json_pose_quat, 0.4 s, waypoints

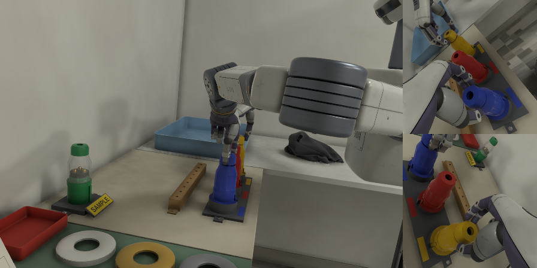R 447 -144 935, 1 -1 -100, 75 66 0, 45, tips 15 16 125, 24 76 126, 6 76 125, -10 41 63, -21 39 58. L 452 95 934, 0 1 -100, 4 100 1, 45, tips 15 -17 124, 24 -76 126, 7 -76 125, -10 -42 60, -22 -39 55. Camera 374 938 1171, 17 -96 -21, -98 -20 9
{"right": {"position": [0.447, -0.144, 0.935], "rotation": [0.004, 0.412, 0.911, -0.004], "gripper": 0.045, "thumb": [0.015, 0.016, 0.125], "index": [0.024, 0.076, 0.126], "middle": [0.006, 0.076, 0.125], "ring": [-0.010, 0.041, 0.063], "little": [-0.021, 0.039, 0.058]}, "left": {"position": [0.452, 0.095, 0.934], "rotation": [0.001, -0.019, -1.000, -0.005], "gripper": 0.045, "thumb": [0.015, -0.017, 0.124], "index": [0.024, -0.076, 0.126], "middle": [0.007, -0.076, 0.125], "ring": [-0.010, -0.042, 0.060], "little": [-0.022, -0.039, 0.055]}}

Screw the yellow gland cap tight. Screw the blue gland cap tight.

{"right": {"position": [0.449, -0.145, 0.935], "rotation": [0.002, 0.099, 0.995, -0.001], "gripper": 0.044, "thumb": [0.015, 0.017, 0.125], "ring": [-0.010, 0.040, 0.066], "little": [-0.021, 0.039, 0.059]}, "left": {"position": [0.452, 0.094, 0.935], "rotation": [0.001, 0.303, -0.953, -0.004], "gripper": 0.044, "thumb": [0.016, -0.017, 0.124], "ring": [-0.010, -0.040, 0.065], "little": [-0.021, -0.039, 0.056]}}
